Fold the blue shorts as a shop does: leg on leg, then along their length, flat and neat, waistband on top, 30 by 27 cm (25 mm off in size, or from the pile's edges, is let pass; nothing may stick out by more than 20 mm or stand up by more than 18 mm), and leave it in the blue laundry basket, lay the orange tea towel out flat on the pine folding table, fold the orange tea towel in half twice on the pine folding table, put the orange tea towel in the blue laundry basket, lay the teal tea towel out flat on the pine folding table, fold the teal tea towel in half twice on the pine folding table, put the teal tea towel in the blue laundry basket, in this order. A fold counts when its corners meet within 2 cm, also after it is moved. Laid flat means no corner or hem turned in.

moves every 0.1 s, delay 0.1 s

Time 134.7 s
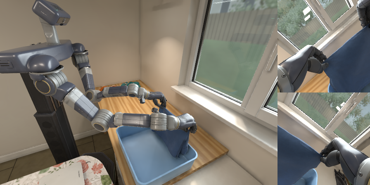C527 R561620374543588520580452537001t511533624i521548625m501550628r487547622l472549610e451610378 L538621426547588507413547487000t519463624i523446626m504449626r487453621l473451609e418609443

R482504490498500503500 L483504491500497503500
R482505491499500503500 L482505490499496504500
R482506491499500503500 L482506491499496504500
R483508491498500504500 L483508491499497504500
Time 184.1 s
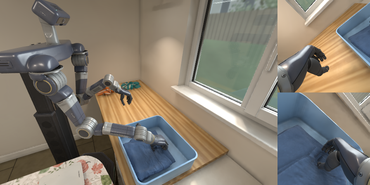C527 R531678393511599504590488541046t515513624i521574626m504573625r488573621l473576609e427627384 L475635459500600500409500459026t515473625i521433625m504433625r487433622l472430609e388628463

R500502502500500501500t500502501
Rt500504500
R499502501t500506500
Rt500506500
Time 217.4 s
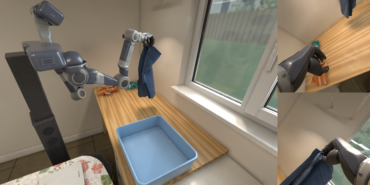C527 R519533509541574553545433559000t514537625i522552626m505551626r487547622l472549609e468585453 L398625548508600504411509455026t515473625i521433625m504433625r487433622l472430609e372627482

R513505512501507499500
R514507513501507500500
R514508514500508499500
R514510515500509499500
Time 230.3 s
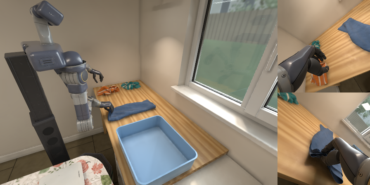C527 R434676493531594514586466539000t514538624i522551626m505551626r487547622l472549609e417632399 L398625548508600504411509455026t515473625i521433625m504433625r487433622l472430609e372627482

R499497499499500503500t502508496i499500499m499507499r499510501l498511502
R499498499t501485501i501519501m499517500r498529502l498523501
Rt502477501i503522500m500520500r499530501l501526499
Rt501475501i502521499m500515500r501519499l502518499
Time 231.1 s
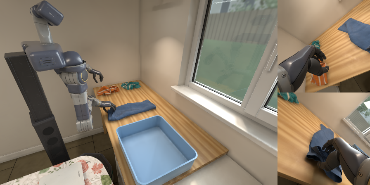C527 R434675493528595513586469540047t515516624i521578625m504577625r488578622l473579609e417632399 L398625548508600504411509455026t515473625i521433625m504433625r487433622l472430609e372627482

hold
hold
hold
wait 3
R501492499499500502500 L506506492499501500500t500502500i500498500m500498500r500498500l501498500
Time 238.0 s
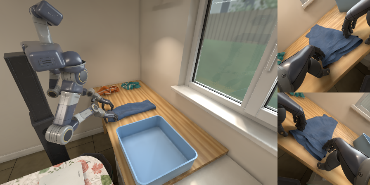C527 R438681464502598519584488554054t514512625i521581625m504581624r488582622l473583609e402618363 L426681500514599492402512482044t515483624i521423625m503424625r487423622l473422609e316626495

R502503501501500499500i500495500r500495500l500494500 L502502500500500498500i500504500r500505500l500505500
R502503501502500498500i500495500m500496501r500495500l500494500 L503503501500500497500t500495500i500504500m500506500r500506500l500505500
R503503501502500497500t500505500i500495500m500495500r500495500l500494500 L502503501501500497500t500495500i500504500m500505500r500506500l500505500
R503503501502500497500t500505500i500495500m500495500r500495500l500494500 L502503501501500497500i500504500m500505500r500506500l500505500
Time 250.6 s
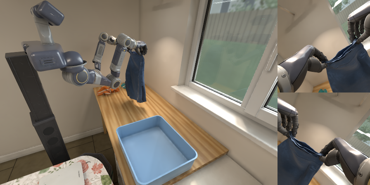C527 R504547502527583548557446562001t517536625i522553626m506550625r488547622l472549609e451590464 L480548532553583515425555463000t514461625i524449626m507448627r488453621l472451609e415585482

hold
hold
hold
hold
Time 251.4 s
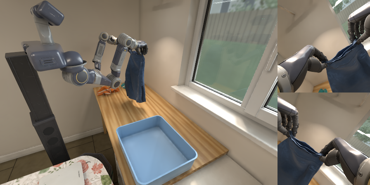C527 R506546502526583549555445563001t517536625i522553626m506550625r488547622l472549609e452589464 L482546531553583517426555460000t514461625i524449626m507448627r488453621l472451609e415584481

R518492496501495499500 L513487491501495499500
R521492496501494499500 L514487490501494499500
R522492497501493499500 L516487489501493499500
R523492496502493499500 L517486489501493498500
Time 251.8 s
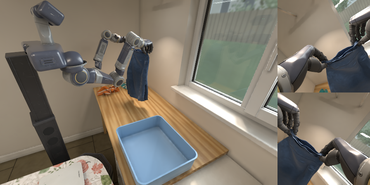C527 R515544501523582552549444567000t517536625i522553626m506550625r488547622l472549609e457585463 L488542528552583521430556455000t514461625i524449626m507448627r488453621l472451609e416581479

R524492496502493499500 L518487489501493498500
R526493496501493499500 L518488488501493499500
R526494495501493499500e518481491 L519489487501492499500
R526494495501493499500e517481490 L519490486501492499500
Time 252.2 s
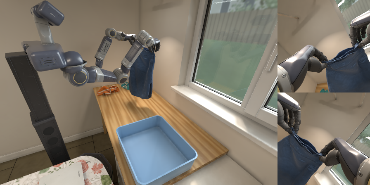C527 R528541499517581556540443572000t517536625i522553626m506549625r488547622l472549609e467576458 L498536522550581529437558447000t513461625i524449626m507448627r488453621l472451609e418575476

R525494495500493500500e518480487 L519491486500493499500
R524494495500493500500 L518491487500493499500
R522495495501493499500 L517492488501493499500
R520496495501494499500 L516493489501494499500
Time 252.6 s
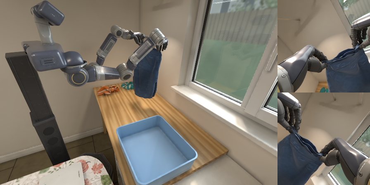C527 R540539496510581558531442575000t517536625i522553626m506549625r488547622l472549609e475567451 L508533516547581535444558441000t513461625i524449625m507448627r488453621l472451609e419568474

R519496496501495499500 L514495489500495499500
R516497497501496499500 L511496490500495499500
R512498497500496499500 L509496493500496499500
R506498497 L504497496
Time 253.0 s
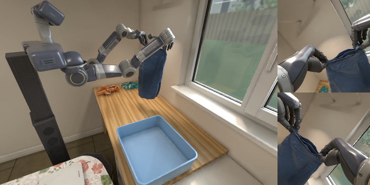C527 R548538495506581559525442577000t517536625i522553626m506549625r488547622l472549609e480559445 L514532512545580539449559437000t513461625i524449625m507448627r488453621l472451609e420560474

R500498499 L499498499
hold
hold
hold
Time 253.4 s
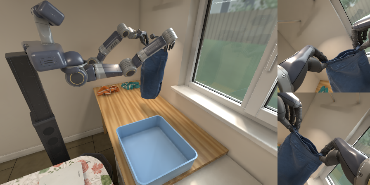C527 R548538495506581559525442577000t517536625i522553626m506549625r488547622l472549609e481559444 L514531512545580539449559437000t513461625i524449625m507448627r488453621l472451609e420560474

hold
hold
B500500498
B501500490
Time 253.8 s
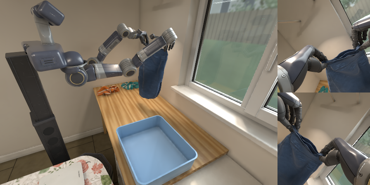C527 R548538494506581559525441577000t517536625i522553626m506549625r488547622l472549609e481559444 L515532512545580539449559437000t513461625i524449625m507448627r488453621l472451609e420560474

B502500478
B503500466
B504499455
R498499498501500500500 B505499444
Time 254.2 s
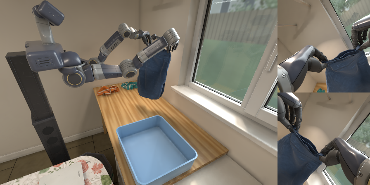C527 R554538477512581558532442575000t517536625i522552626m506549625r488547622l472549609e482559433 L523532498549580534443559443000t513461625i524449625m507448627r488453621l472451609e424560469

B506499436
B506499431
R497498501 B506499427
B507499426
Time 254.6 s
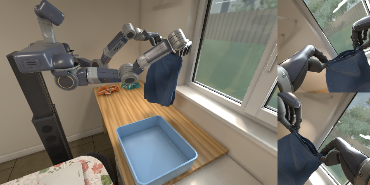C527 R562538437524580555547441566000t517536625i522552626m506550625r488547622l472549609e482559410 L536532464555580523432559456000t513461625i524449626m507448627r488453621l472451609e433560457

B507499427
B506499430
B505499435
B505499442
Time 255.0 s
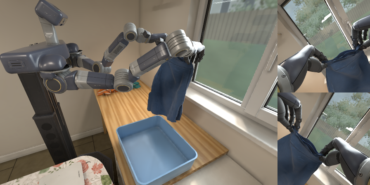C527 R561538396535580548560441554000t516536625i522552626m506550626r488547622l472549609e477559387 L541532428558580511424559471000t514461625i524449626m507448627r488453621l472451609e440560444

B505499451
B504499463
B502500475
B501500487
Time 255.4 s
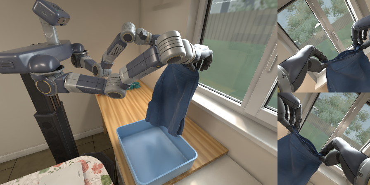C527 R557538373541580544566441546000t516536624i522552626m506550626r488547622l472549609e473559375 L541532408559580504422559481000t514461625i524449626m507448627r488453621l472451609e442560435

hold
hold
hold
hold
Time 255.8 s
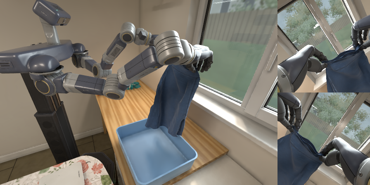C527 R556538373541580543566441546000t516536624i522552626m506550626r488547622l472549609e472559374 L540532407559580503421559481000t514461625i524449626m507448627r488453621l472451609e442560435

hold
hold
hold
hold
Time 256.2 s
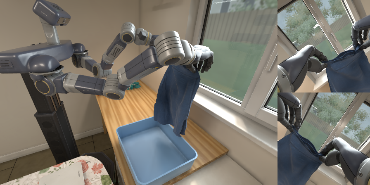C527 R557538372541580543567441546000t516536624i522552626m506550626r488547622l472549609e472559374 L541532407559580503421559481000t514461625i524449626m507448627r488453621l472451609e442560435

L498499502
hold
hold
hold
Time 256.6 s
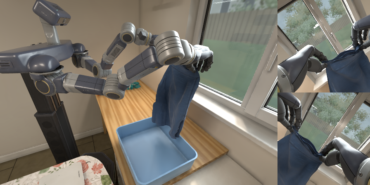C527 R557538373541580543566441546000t516536624i522552626m506550626r488547622l472549609e472559374 L541532407559580503421559481000t514461625i524449626m507448627r488453621l472451609e442560435

hold
hold
hold
hold
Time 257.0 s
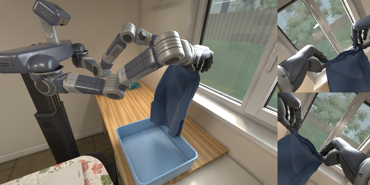C527 R557538373541580543566441546000t516536624i522552626m506550626r488547622l472549609e472559374 L541532407559580503421559481000t514461625i524449626m507448627r488453621l472451609e442560435

hold
hold
hold
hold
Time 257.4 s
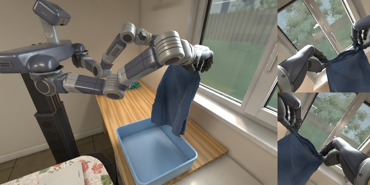C527 R557538373541580543566441546000t516536624i522552626m506550626r488547622l472549609e472559374 L541532407559580503421559481000t514461625i524449626m507448627r488453621l472451609e442560435

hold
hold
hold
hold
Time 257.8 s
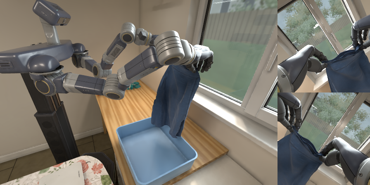C527 R557538373541580543566441546000t516536624i522552626m506550626r488547622l472549609e472559374 L541532407559580503421559481000t514461625i524449626m507448627r488453621l472451609e442560435

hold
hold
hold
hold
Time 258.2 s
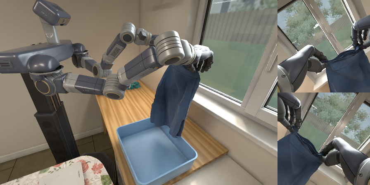C527 R557538373541580543566441546000t516536624i522552626m506550626r488547622l472549609e472559374 L541532407559580503421559481000t514461625i524449626m507448627r488453621l472451609e442560435

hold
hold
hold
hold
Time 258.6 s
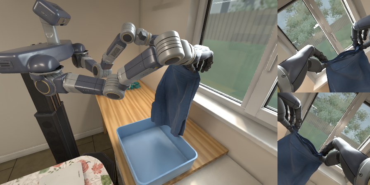C527 R557538373541580543566441546000t516536624i522552626m506550626r488547622l472549609e472559374 L541532407559580503421559481000t514461625i524449626m507448627r488453621l472451609e442560435

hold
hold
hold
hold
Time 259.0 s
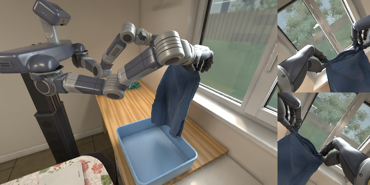C527 R557538373541580543566441546000t516536624i522552626m506550626r488547622l472549609e472559374 L541532407559580503421559481000t514461625i524449626m507448627r488453621l472451609e442560435

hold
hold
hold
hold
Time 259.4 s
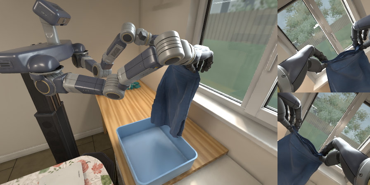C527 R557538373541580543566441546000t516536624i522552626m506550626r488547622l472549609e472559374 L541532407559580503421559481000t514461625i524449626m507448627r488453621l472451609e442560435

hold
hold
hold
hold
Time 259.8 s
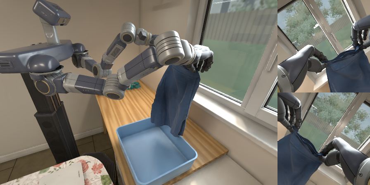C527 R557538373541580543566441546000t516536624i522552626m506550626r488547622l472549609e472559374 L541532407559580503421559481000t514461625i524449626m507448627r488453621l472451609e442560435

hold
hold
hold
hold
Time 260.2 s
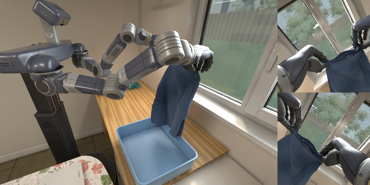C527 R557538373541580543566441546000t516536624i522552626m506550626r488547622l472549609e472559374 L541532407559580503421559481000t514461625i524449626m507448627r488453621l472451609e442560435

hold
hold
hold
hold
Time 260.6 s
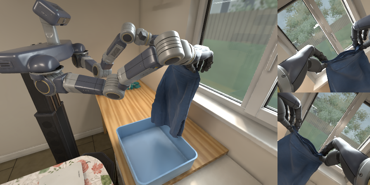C527 R557538373541580543566441546000t516536624i522552626m506550626r488547622l472549609e472559374 L541532407559580503421559481000t514461625i524449626m507448627r488453621l472451609e442560435

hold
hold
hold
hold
R498497502 L497500503
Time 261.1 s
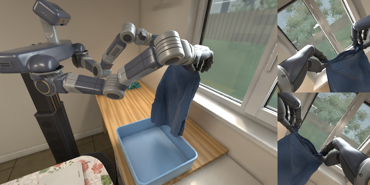C527 R557538373541580543566441546000t516536624i522552626m506550626r488547622l472549609e472559374 L541532407559580503421559481000t514461625i524449626m507448627r488453621l472451609e442560435

R498495504 L497502505
R497493505 L498503506
R497492506 L498503507
R498492505 L497503507
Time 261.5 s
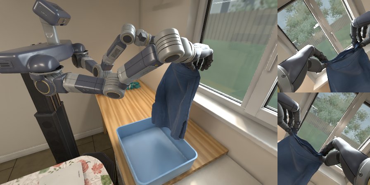C527 R556536374541580543567441546000t516536624i522552626m506550626r488547622l472549609e472558374 L541533409560580503422559481000t514461625i524449626m507448627r488453621l472451609e442563435

R498493504 L497503505
L498501503
hold
hold
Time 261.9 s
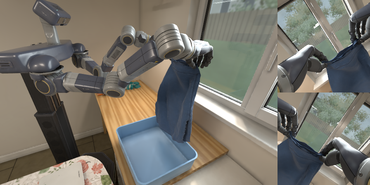C527 R556534375541580543566441546000t516536624i522552626m506550626r488547622l472549609e472556374 L540534410560580503421559481000t514461625i524449626m507448627r488453621l472451609e442564435

hold
hold
R497498503 L497498502
L497498503
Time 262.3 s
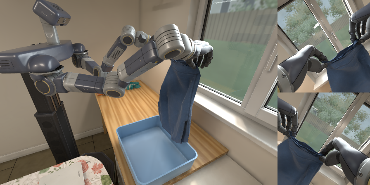C527 R556534375541580543566441546000t516536624i522552626m506550626r488547622l472549609e472557375 L540534410560580503421559481000t514461625i524449626m507448627r488453621l472451609e442564435

hold
hold
hold
hold
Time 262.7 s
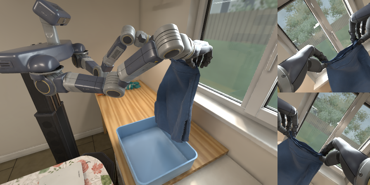C527 R556534375541580543566441546000t516536624i522552626m506550626r488547622l472549609e472557375 L540534410559580503421559481000t514461625i524449626m507448627r488453621l472451609e442564435

R498499501
R498504501e500504499 L498504502e501503500
R498512502e500512499 L498512502e502511501
R498519502e500519499 L498519501e502518501
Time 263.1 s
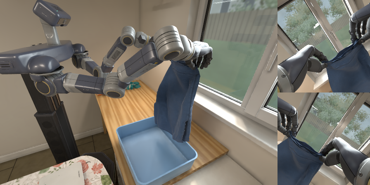C527 R556536375541580543566441546000t516536624i522552626m506550626r488547622l472549609e472558375 L540536410559580503421559481000t514461625i524449626m507448627r488453621l472451609e442565435

R498524501e500523499 L499524501e501522501
R498522501e500521500 L498522501e501520500
R498519501e500519499 L497519502e501519500
R497518502e500519498 L497518502e501518500
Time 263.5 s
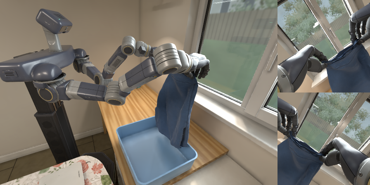C527 R557547375541580543567441546000t516536624i522552626m506550626r488547622l472549609e472567375 L541547410559580503421559481000t514461625i524449626m507448627r488453621l472451609e442575435

R497517502e500518498 L498517501e502516501
R498516502e500517498 L498516501e502515501
R498516501e500516498 L498516502e502516501
R498516501e500516498 L498516502e502516501
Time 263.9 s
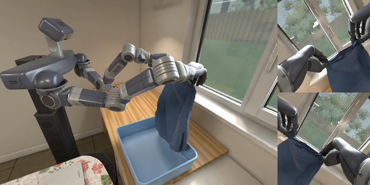C527 R556556375541580543567441546000t516536624i522552626m506550626r488547622l472549609e472578375 L540556410559580503421559481000t514461625i524449626m507448627r488453621l472451609e442586435

R498512501e500513497 L498512502e502512500
Le502505501
hold
hold
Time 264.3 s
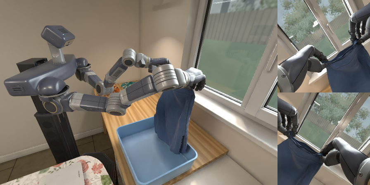C527 R556559375541580543566441546000t516536624i522552626m506550626r488547622l472549609e472581375 L540559410560580503421559481000t514461625i524449626m507448627r488453621l472451609e442589435

hold
L498500501
hold
hold
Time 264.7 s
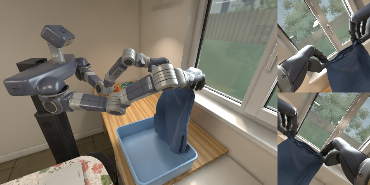C527 R556559375541580543566441546000t516536624i522552626m506550626r488547622l472549609e472582375 L540559410559580503421559481000t514461625i524449626m507448627r488453621l472451609e442589435

hold
hold
hold
hold
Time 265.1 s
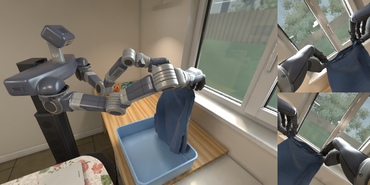C527 R556559375541580543566441546000t516536624i522552626m506550626r488547622l472549609e472582375 L540559410560580503421559481000t514461625i524449626m507448627r488453621l472451609e442589435

hold
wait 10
R499499502 L500499502
R501499503 L501499502
R502499503 L502499503
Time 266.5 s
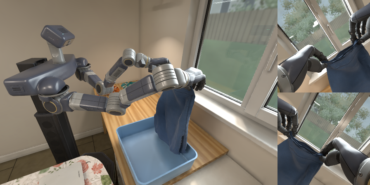C527 R557559375541580543566441546000t516536624i522552626m506550626r488547622l472549609e472581375 L541559410560580503421559481000t514461625i524449626m507448627r488453621l472451609e443589436

R503499503 L503499503500499499500
R503498503500500499500 L503498503
R503498503 L503498503
R503499503 L503498503
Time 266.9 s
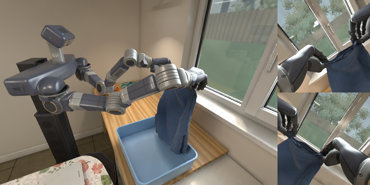C527 R559559376541580543566441546000t516536624i522552626m506550626r488547622l472549609e472580374 L543559411560580504422560480000t514461625i524449626m507448627r488453621l472451609e444588437

R503499503 L503499503501500499500
R503499503501500499500 L502499503
R502499503 L502500503
hold
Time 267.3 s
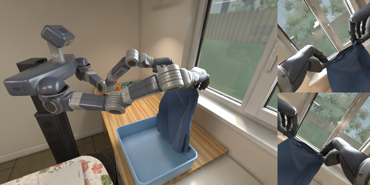C527 R561559377542579544566440546000t516536624i522552626m506550626r488547622l472549609e472579374 L545559412561579505422560481000t514461625i524449626m507448627r488453621l472451609e444587437

hold
hold
hold
hold
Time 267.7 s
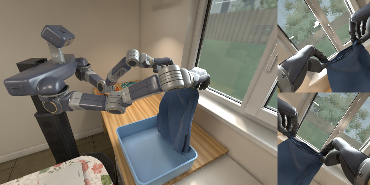C527 R561559377542579544566440545000t516536624i522552626m506550626r488547622l472549609e472579374 L545559412561579505423560481000t514461625i524449626m507448627r488453621l472451609e444587437

hold
hold
R494504499499500500500 L495503500
R491510497499500501500 L491507498499500501500
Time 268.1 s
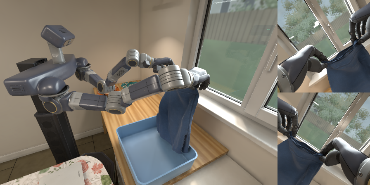C527 R561560377542580544566440546000t516536624i522552626m506550626r488547622l472549609e472580374 L545560412561579505423560481000t514461625i524449626m507448627r488453621l472451609e444588437

R490513497 L490509496499500502500
R490512496499500501500 L490508496
R490511496499500502500 L490508496500500502500
R490511497499500502500 L490506496
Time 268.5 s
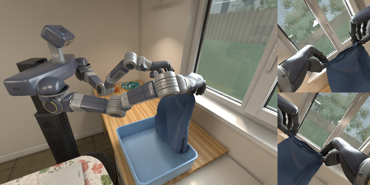C527 R557566374540581543567442546000t516536624i522552626m506550626r488547622l472549609e472586375 L541564409558581504421558480000t514461625i524449626m507448627r488453621l472451609e442592436

R490511497498500501500 L490506496499500502500
R490511496498500501500 L489506496499500502500
R489511496499500502500 L489505496499500502500
R489511496499500502500 L489506496500500502500
